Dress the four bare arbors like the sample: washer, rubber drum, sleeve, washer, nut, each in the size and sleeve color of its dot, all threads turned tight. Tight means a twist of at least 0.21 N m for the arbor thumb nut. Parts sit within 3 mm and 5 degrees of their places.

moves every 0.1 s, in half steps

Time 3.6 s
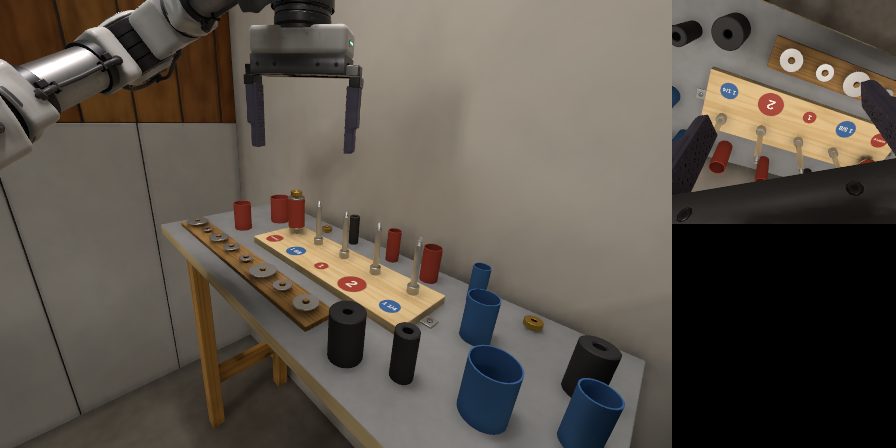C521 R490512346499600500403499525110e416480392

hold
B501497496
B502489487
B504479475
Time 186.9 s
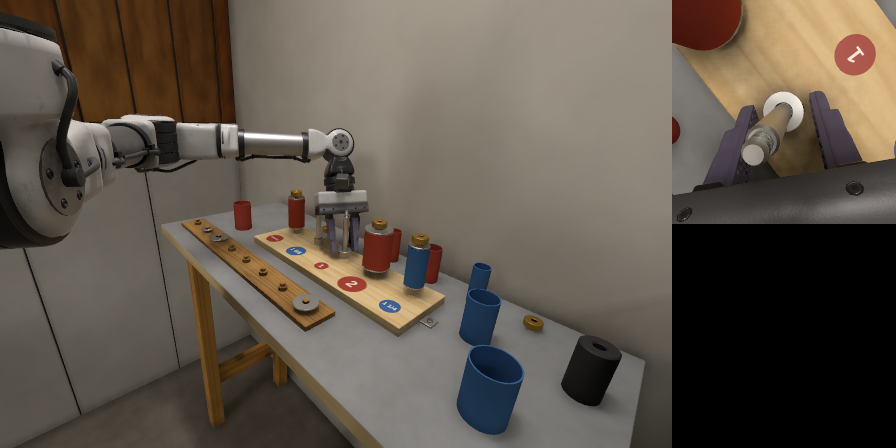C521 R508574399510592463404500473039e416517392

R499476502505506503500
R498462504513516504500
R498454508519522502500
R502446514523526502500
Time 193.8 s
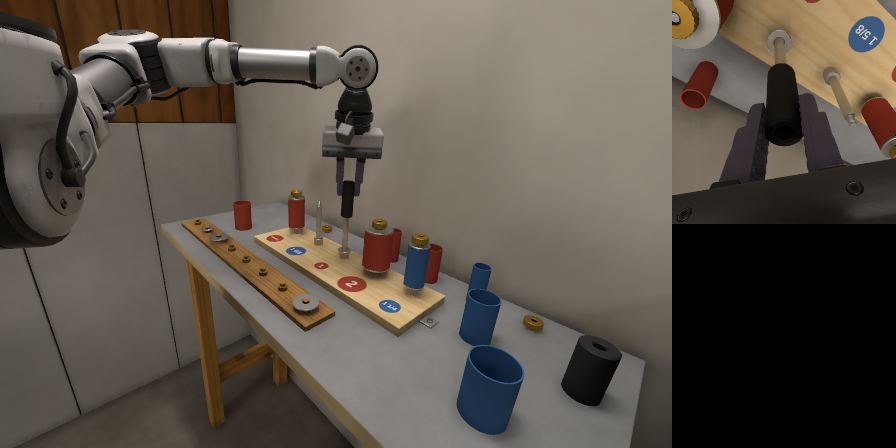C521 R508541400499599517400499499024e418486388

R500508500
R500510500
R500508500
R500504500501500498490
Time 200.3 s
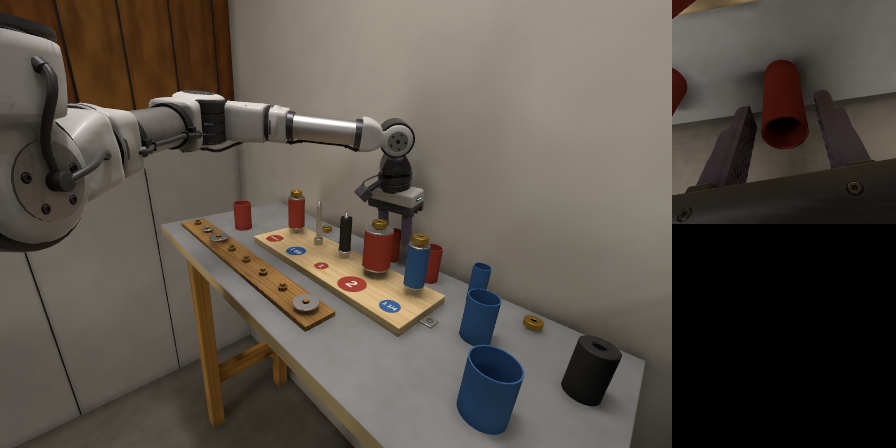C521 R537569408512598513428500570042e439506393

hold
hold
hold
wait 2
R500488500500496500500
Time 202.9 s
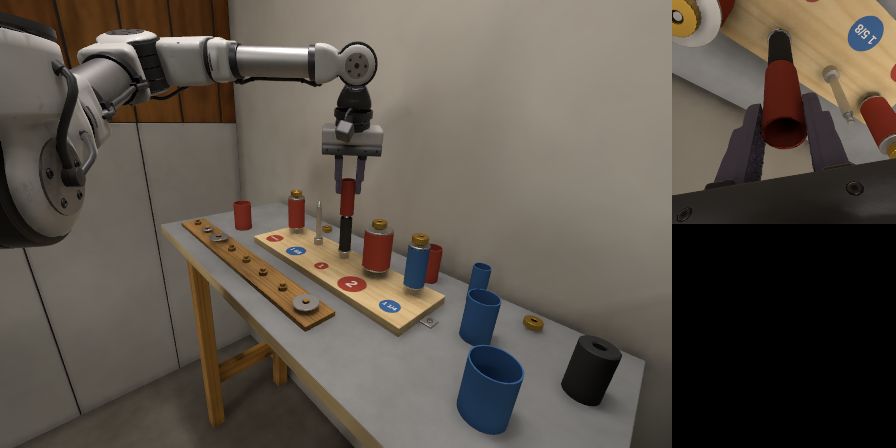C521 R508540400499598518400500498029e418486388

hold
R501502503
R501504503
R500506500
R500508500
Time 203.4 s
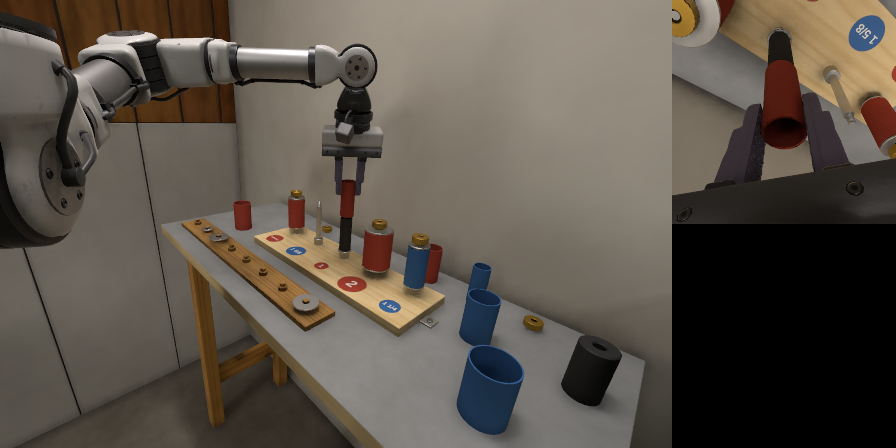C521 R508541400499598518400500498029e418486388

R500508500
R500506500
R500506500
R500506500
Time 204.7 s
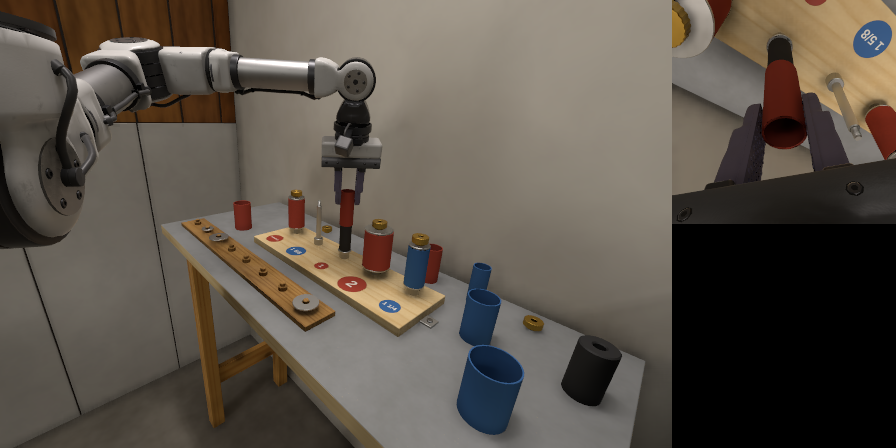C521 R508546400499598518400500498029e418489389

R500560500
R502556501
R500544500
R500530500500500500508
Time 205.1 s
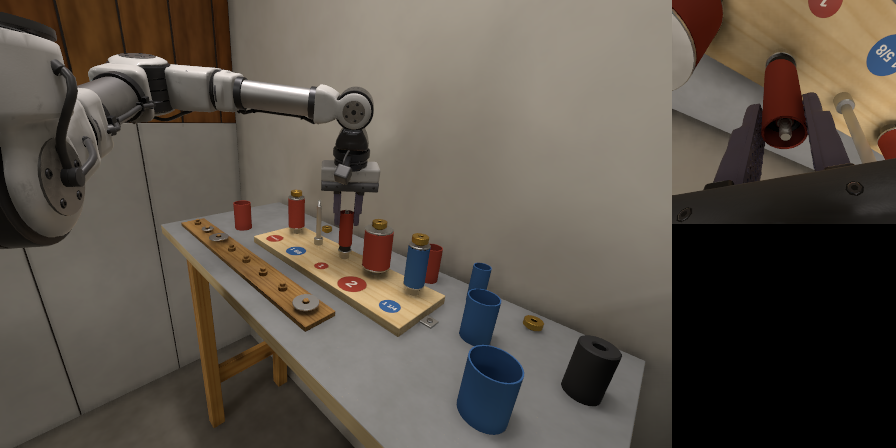C521 R508558400499598518400500498029e418494390

R500520500
R500510500
hold
hold
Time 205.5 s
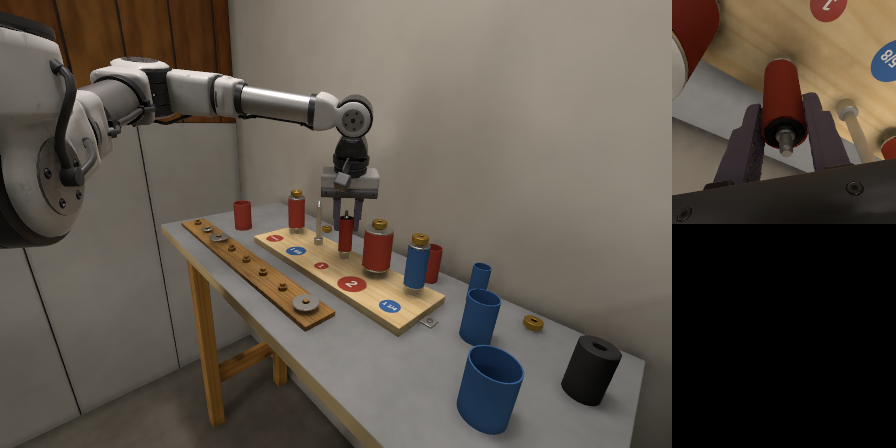C521 R508560400499598518400499498029e418495391

R500504500500500500510
hold
hold
hold
hold
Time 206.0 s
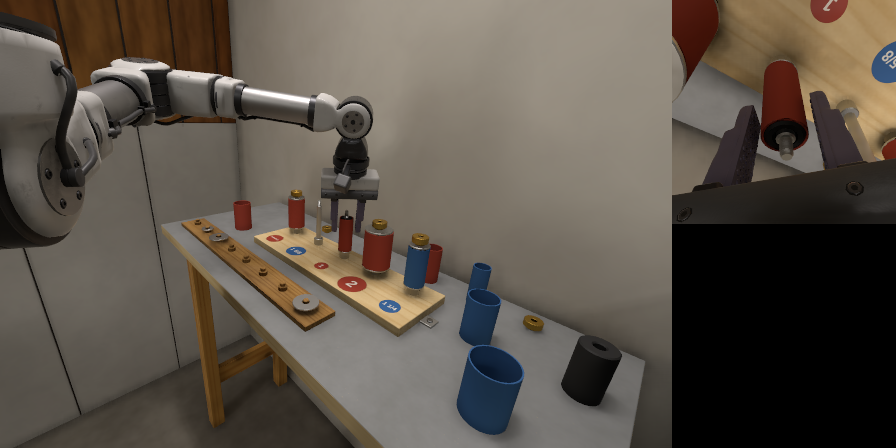C521 R508561400499598518400499498039e418495391

hold
R500484500498500499500
R500462500498498499500
R496432500497492501500
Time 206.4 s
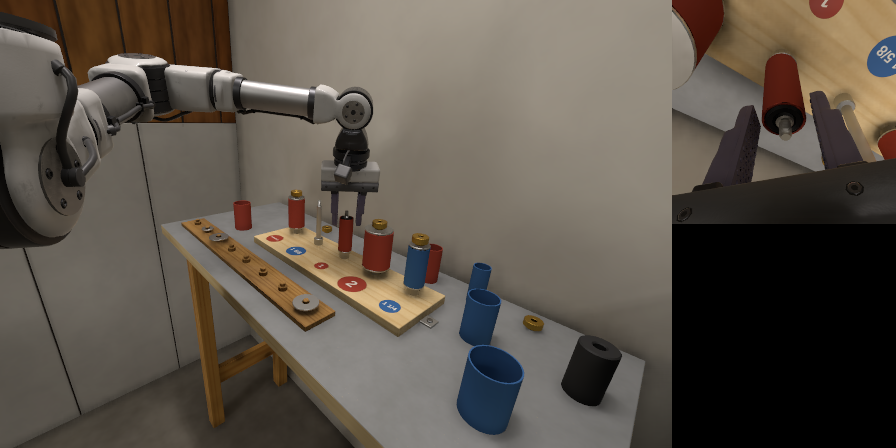C521 R508556400499599517400500497039e418493390

R490412502496488500500
R476410508496488500500
R463426513496488500505
R443464521496488500500
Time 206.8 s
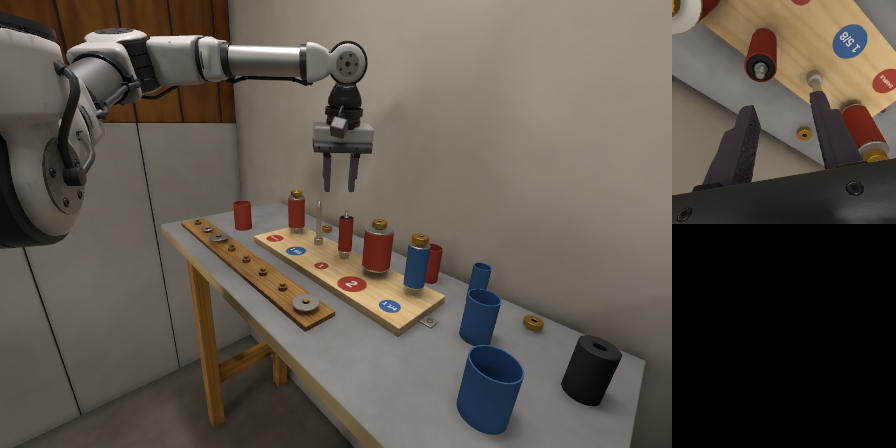C521 R502538402498599514401500488039e414486387

R426504529496490500500
R413530533496488498500
R407538537496486498500
R402540537496486500500
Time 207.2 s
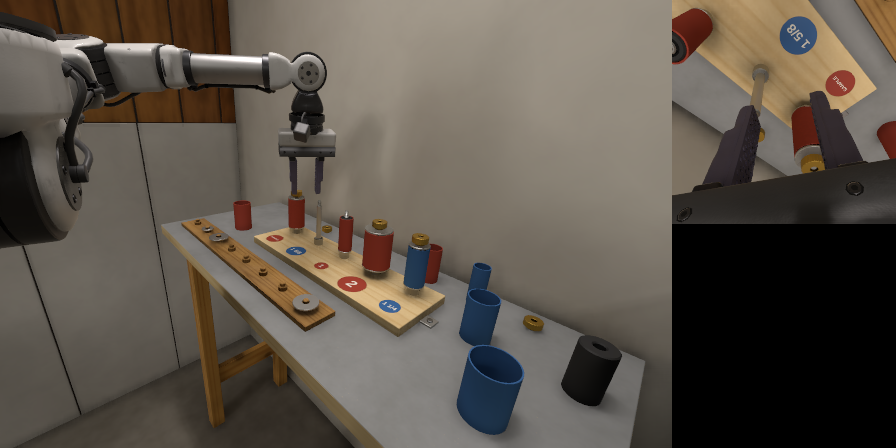C521 R484544410498599511402500479039e398489383

R402542537496486500500
R402542537496486500500
R402542537496486500500
R402540537496486498500
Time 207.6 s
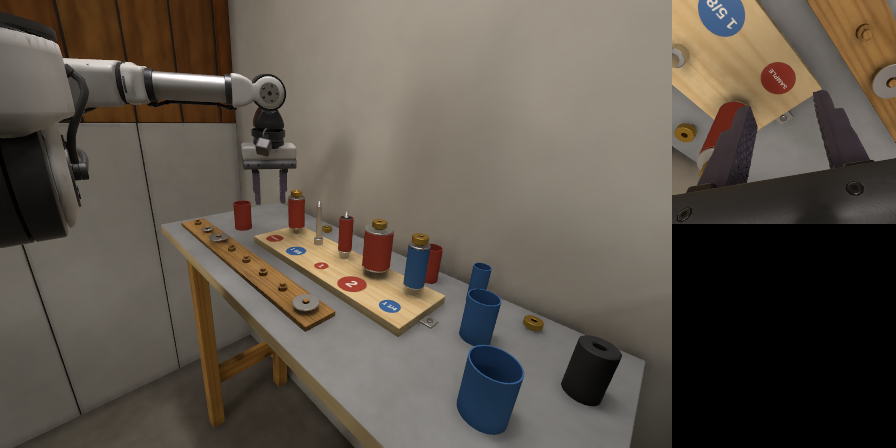C521 R463553418498600507405500469044e383495376

R402542537495486497500
R404540538495486497500
R404540538496486500500
R402540537496486500500
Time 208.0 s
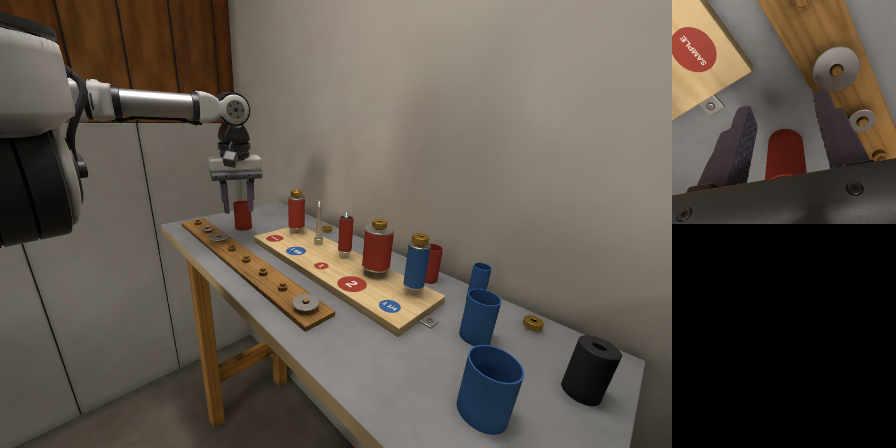C521 R442562425499600503409500459044e372501369

R405542536496486498500
R410538534496486498500
R421534531496488498500
R442524523498492499500
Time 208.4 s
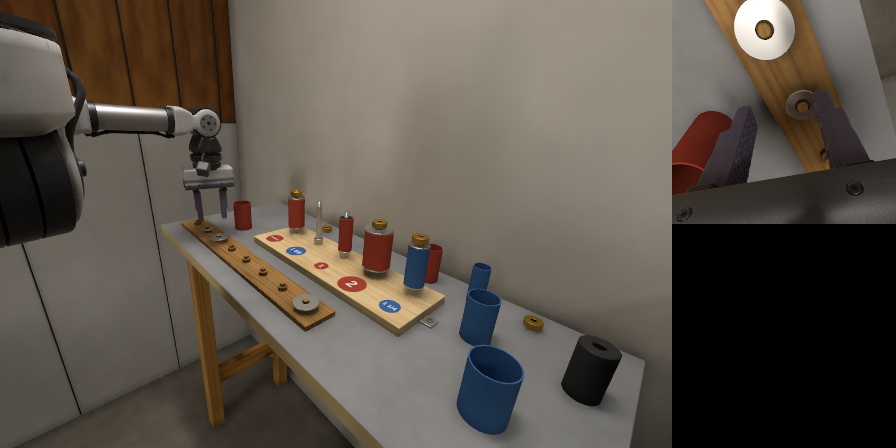C521 R424570432500600500413500451044e366506363

R464514514500494500500
R484506506
hold
hold
hold
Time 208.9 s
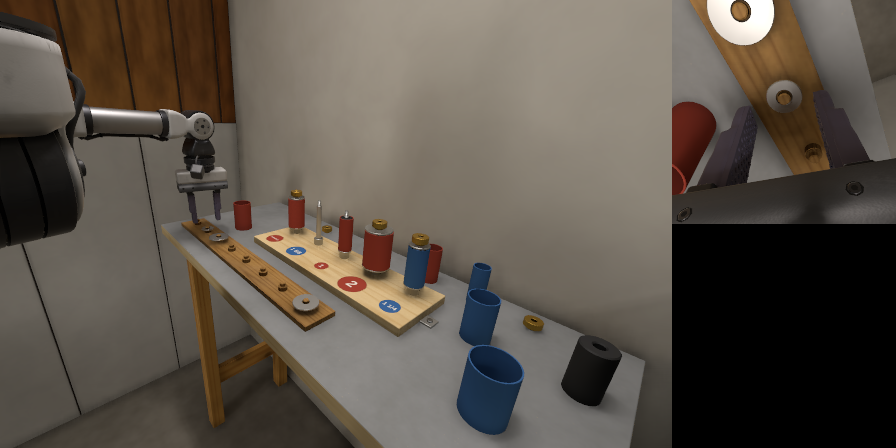C521 R421571434500600500414500449044e364507362

R500514500
R500526500499500502500
R500530500
R502524501
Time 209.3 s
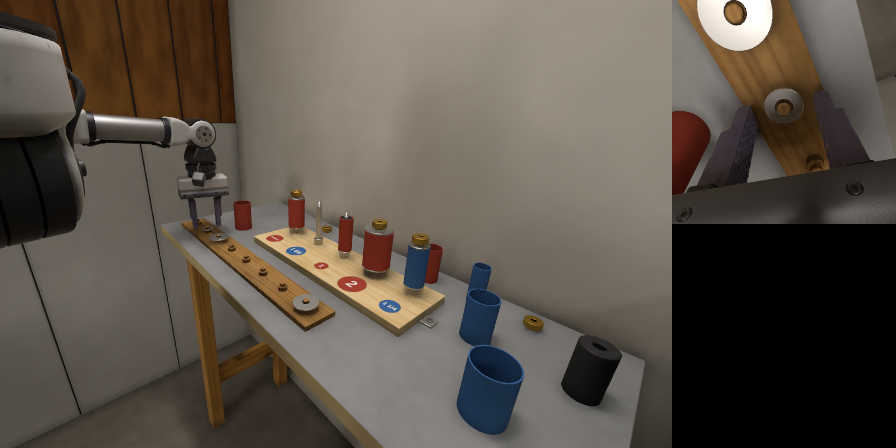C521 R421575434499600499414499449044e365509362

R500514500
R500504500
R500500500
R500500500500500500479
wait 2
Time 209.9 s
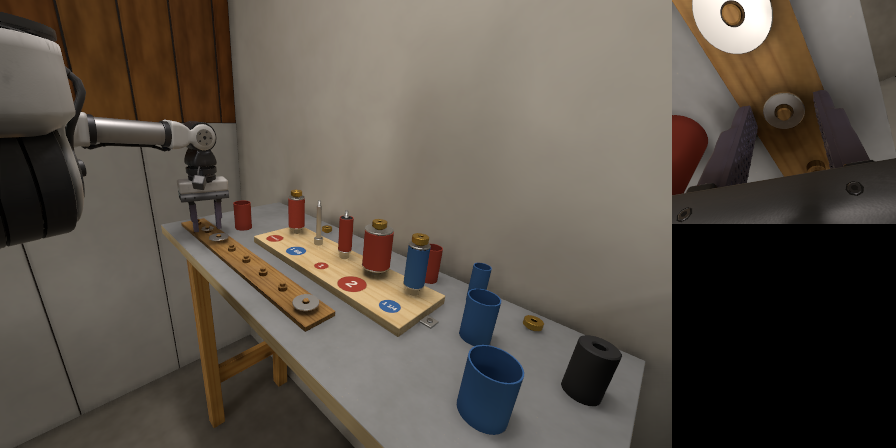C521 R421577434499600499414499449044e365510363

hold
hold
hold
hold
R500500500500500500493
R500500500500500500504
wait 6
R502484501
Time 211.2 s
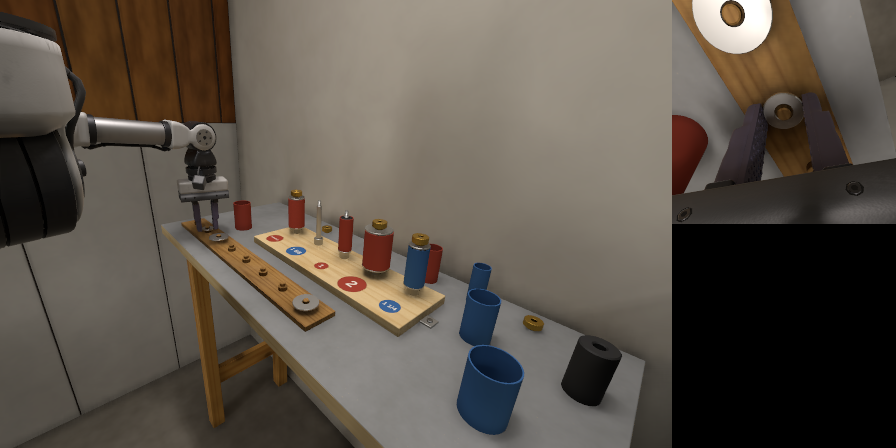C521 R421577434499600499414499449028e365510363

R505468498
R525448490
R547438481
R574442471e520478519
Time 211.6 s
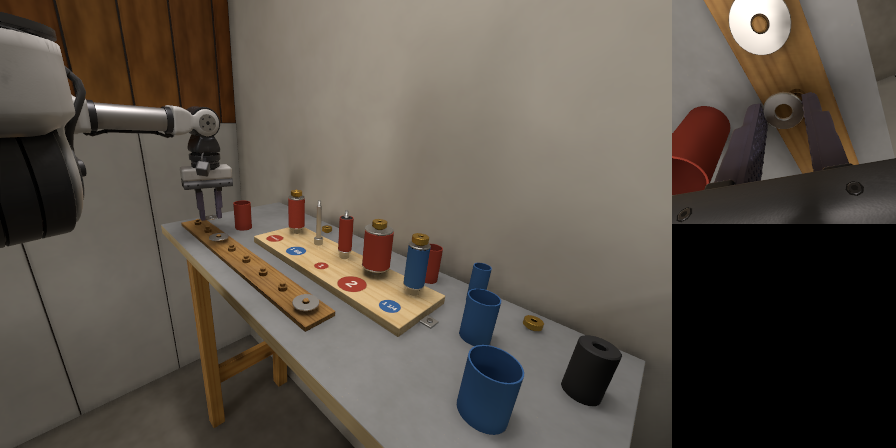C521 R426567432499600500414499449028e366505363

R587454467e529484527
R595466464e533480529
R598470463
R599472461
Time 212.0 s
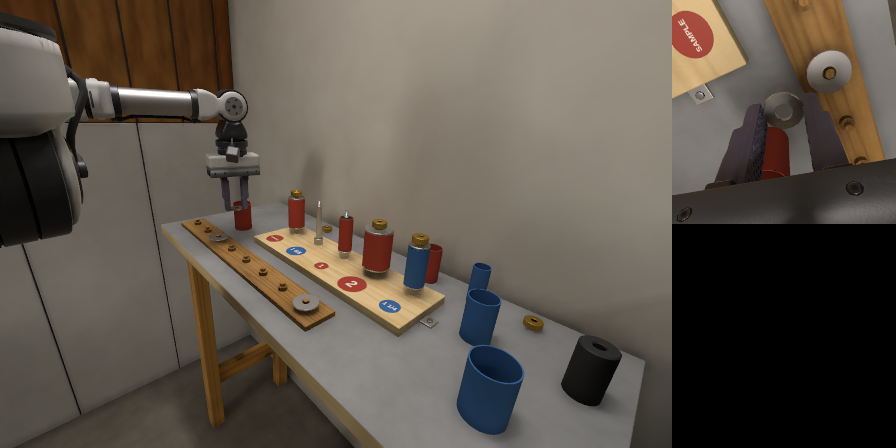C521 R445559424499600500414499449028e373500370

R599474461
R599474461
R599472461
R599472461
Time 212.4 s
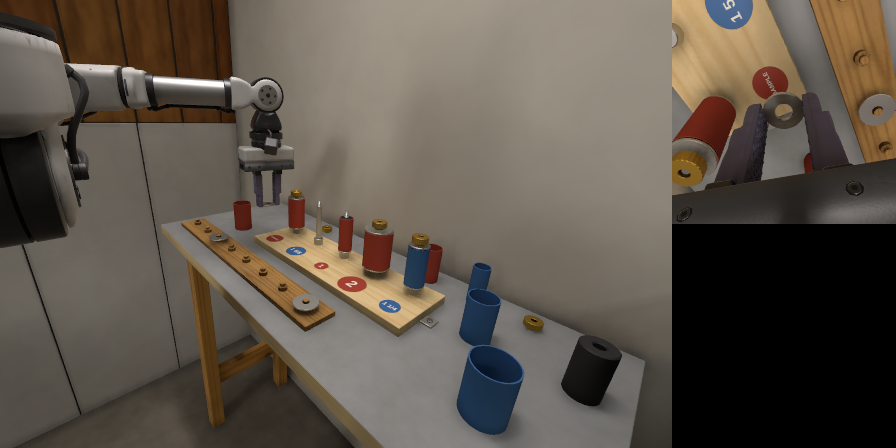C521 R466553416499600500414499449028e385496378

R599474461
R598474463
R598474463
R598474463
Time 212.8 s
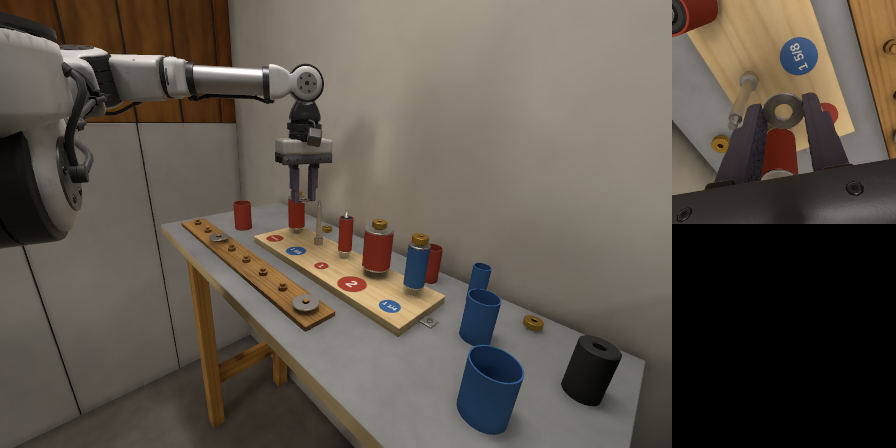C521 R487547408499600500414499449028e400492385

R596476462
R587488467
R571502472
R544516483
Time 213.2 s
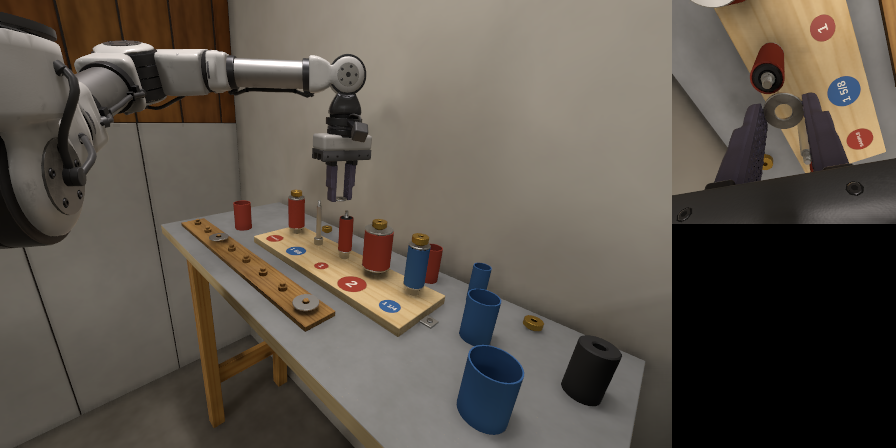C521 R506545401499600500414499449028e416489389

R519522493
R505516498
hold
hold
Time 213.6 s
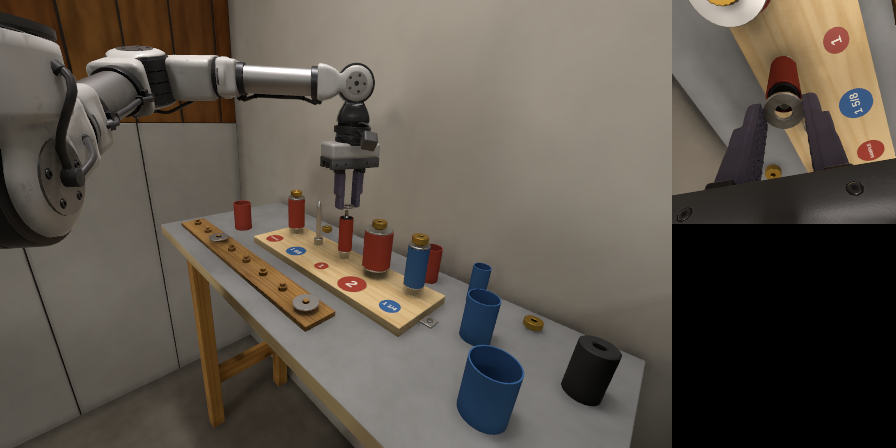C521 R509548400499600500414499449028e419491390

hold
hold
R499504502
R497508501
R498508499
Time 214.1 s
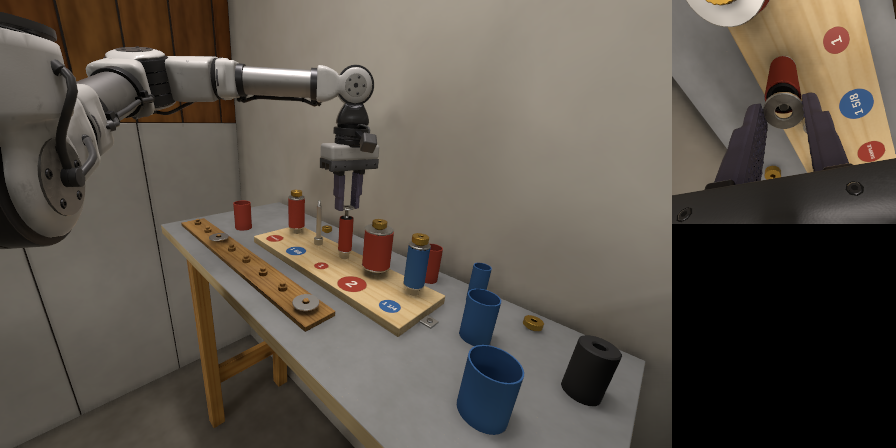C521 R508549400499600500414499449028e418491390

R500508500
R500510500
R500512500
R500512500
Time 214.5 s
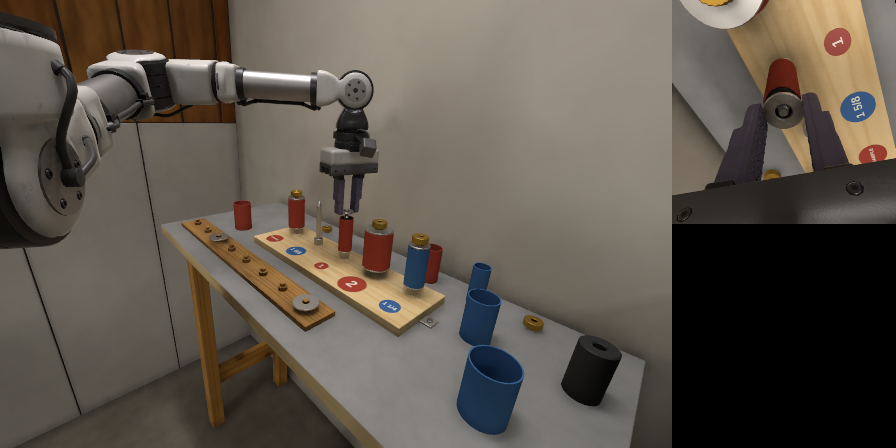C521 R508551400499600500414499449028e418492390

R500510500
R500508500
R500508500
R500506500
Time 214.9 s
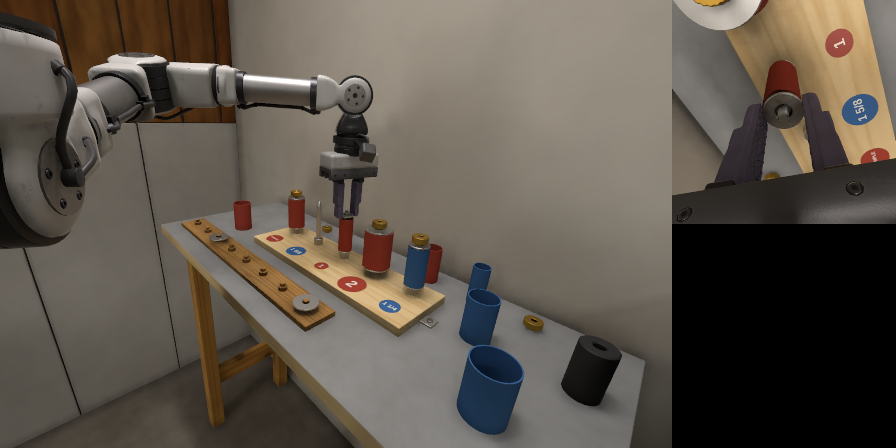C521 R508553400499600500414499449028e418493390

R500506500
hold
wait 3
R500500500500500500510
hold
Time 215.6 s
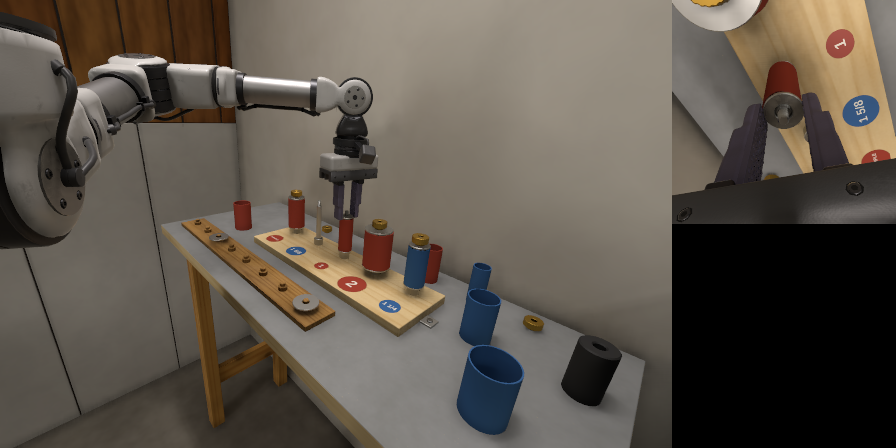C521 R508553400499600500414499449028e418494390

hold
hold
hold
hold
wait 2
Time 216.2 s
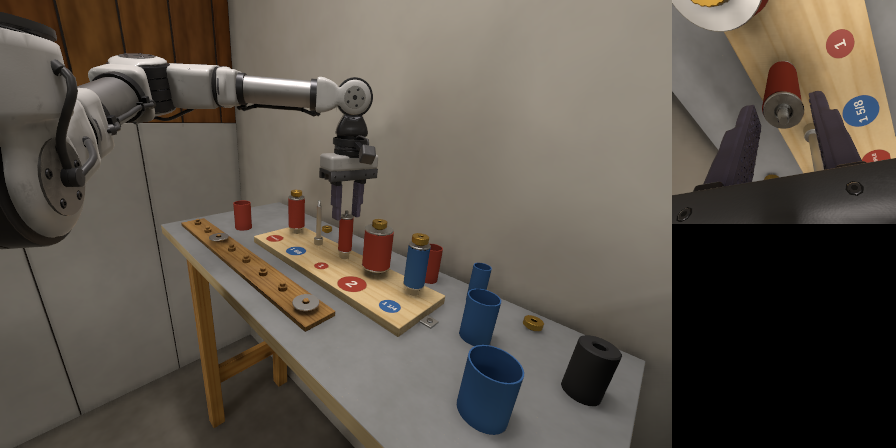C521 R508553400499600500414499449038e418494390

R501484498
R506466496500502500500
R525448485502510501500
R545444471502516501505
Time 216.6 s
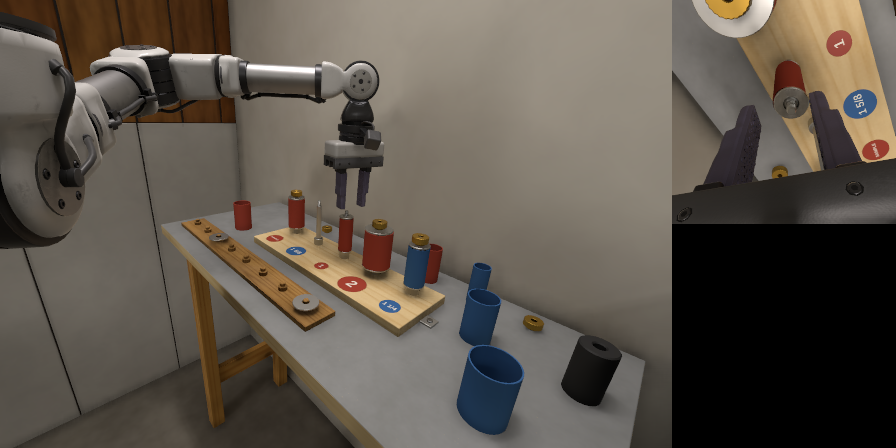C521 R512545398499600501412499453038e420490390

R569456453502524501500
R585476443504530502500
R592494438504532502500
R594506439504532502500
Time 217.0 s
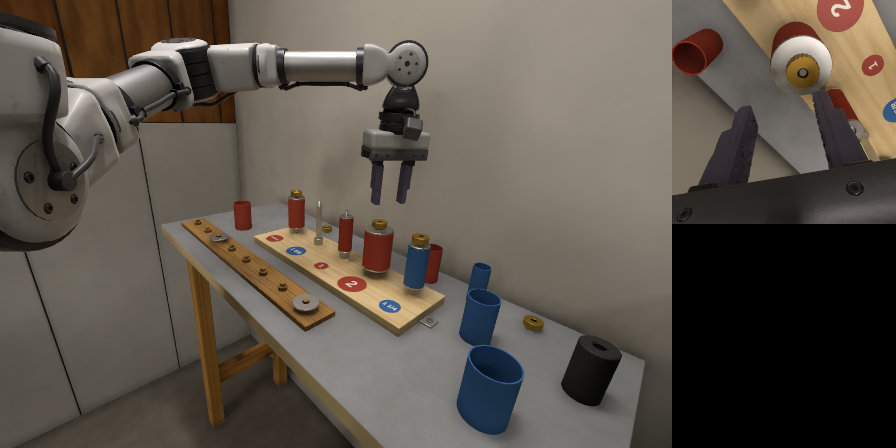C521 R530541386498600503404499473043e437487390

R593514441503532499500
R591518440503530499500
R591520440504530500500
R591522440504532500500
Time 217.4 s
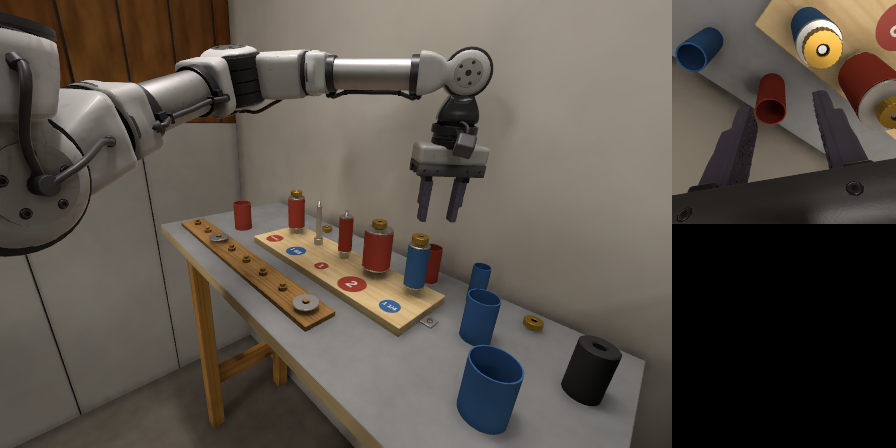C521 R549545373498600506400499496043e458489387

R591526440503532499500
R590530441503530499500
R589536441504530497500
R586544442504530497500
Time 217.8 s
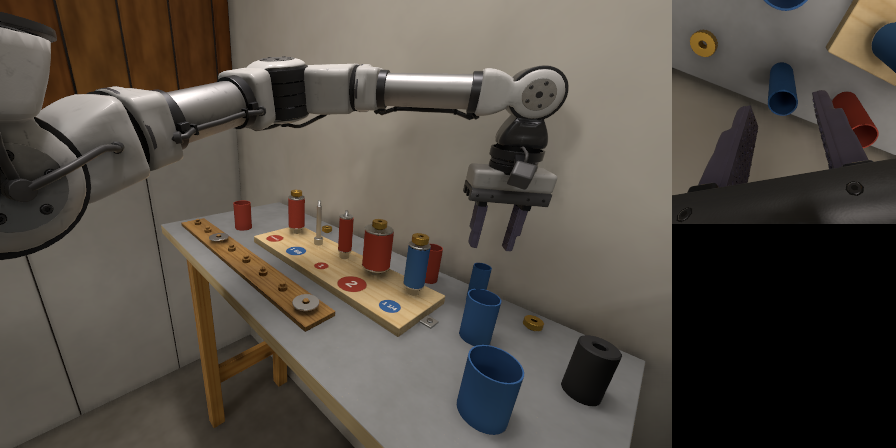C521 R568552360500600508402499518043e478494379

R582554446504528497500
R574564452503526499500
R558572463503520499500
R541574475501514498500
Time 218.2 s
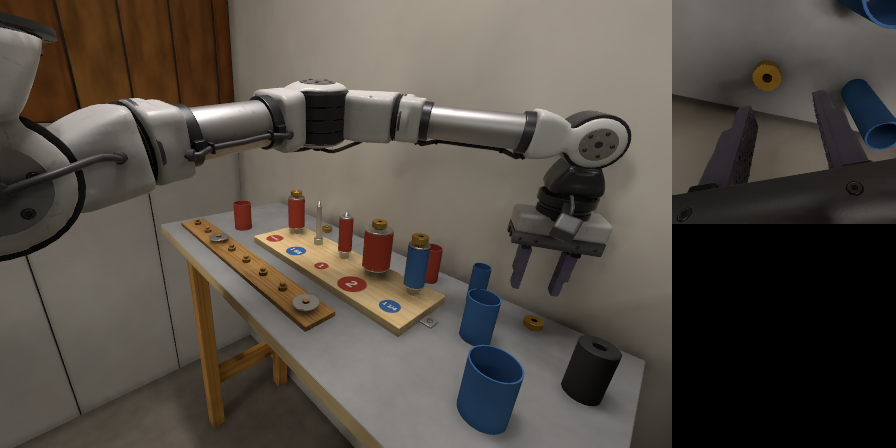C521 R582564351502600510406499534043e493501370

R521558488501508498500
R509538495
R503518499
hold
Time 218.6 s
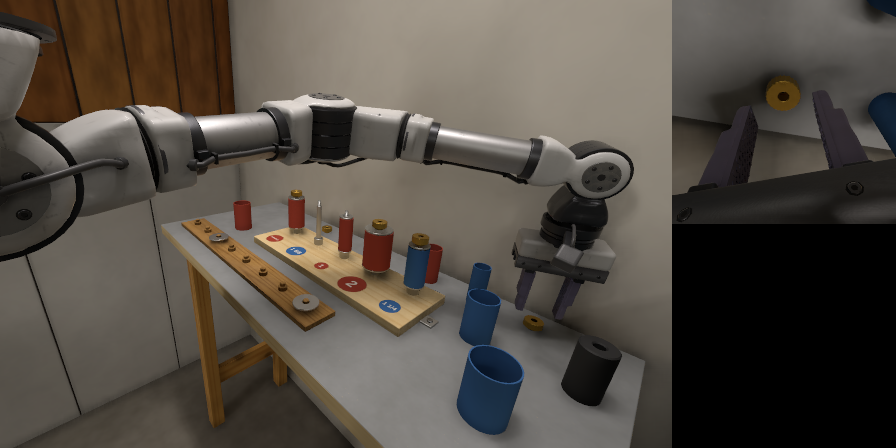C521 R585573350503599510407499537043e496506368

hold
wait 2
R500508500
R500518500499500497500
R500526500
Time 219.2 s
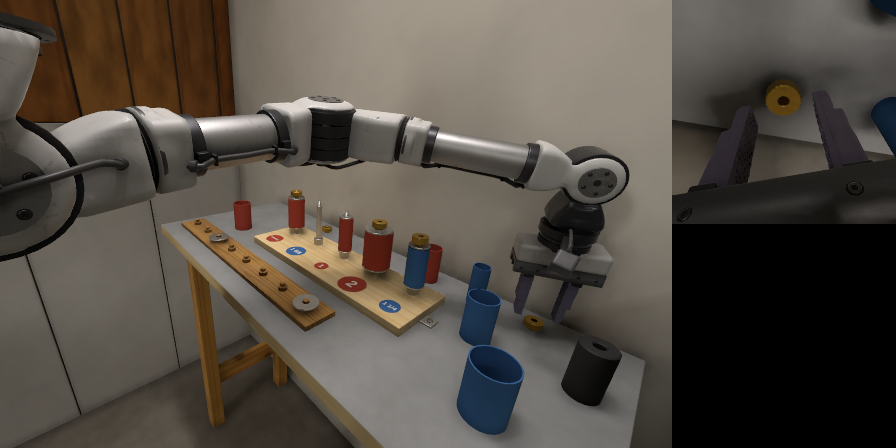C521 R585575350504599510407500537043e496507369

R500530500
R498526499
R500518500
R500508500
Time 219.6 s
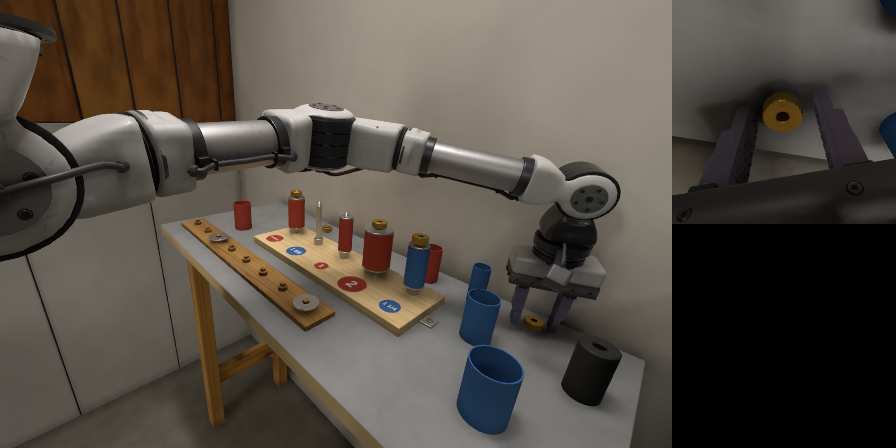C521 R585580350504599509407500537043e495510369

hold
R500500500500500500478
hold
hold
hold
